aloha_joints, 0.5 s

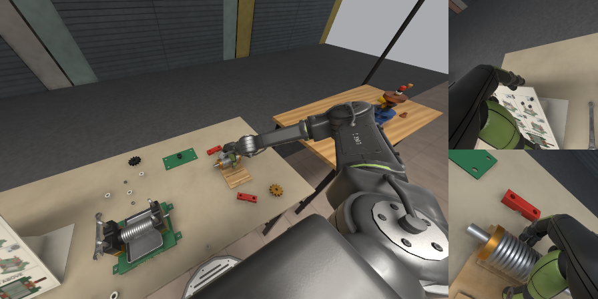R joints 84 58 -118 105 -146 43 -100, 497 -282 831, 0 1 -100, 100 0 0, 70, tips 15 4 124, 24 89 126, 6 89 125, -9 40 66, -21 39 60. L joints 114 71 -86 125 -107 104 -99, 413 335 1153, 0 0 -100, -83 -56 -1, 96, tips 15 10 123, 24 -103 125, 6 -104 125, -10 -40 66, -21 -40 59. Torso joints 449. Base. Head -28 47. Camera 93 -37 1418, 60 -32 -73, -47 -88 0
[1.986, 1.244, -1.507, 2.187, -1.863, 1.816, -1.728, 1.00, 0.015, 0.010, 0.123, 0.024, -0.103, 0.125, 0.006, -0.104, 0.125, -0.010, -0.040, 0.066, -0.021, -0.040, 0.059, 1.468, 1.021, -2.057, 1.835, -2.551, 0.742, -1.753, 0.73, 0.015, 0.004, 0.124, 0.024, 0.089, 0.126, 0.006, 0.089, 0.125, -0.009, 0.040, 0.066, -0.021, 0.039, 0.060, 0.449, 0.000, 0.000, 0.000, -0.488, 0.820]

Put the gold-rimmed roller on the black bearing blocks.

[1.986, 1.244, -1.507, 2.186, -1.863, 1.816, -1.728, 1.00, 0.015, 0.010, 0.123, 0.023, -0.104, 0.124, 0.006, -0.105, 0.125, -0.010, -0.040, 0.065, -0.021, -0.040, 0.059, 1.469, 1.022, -2.057, 1.836, -2.552, 0.743, -1.753, 0.60, 0.015, 0.012, 0.124, 0.024, 0.083, 0.126, 0.006, 0.082, 0.125, -0.010, 0.040, 0.066, -0.021, 0.039, 0.060, 0.449, 0.000, 0.000, 0.000, -0.488, 0.820]
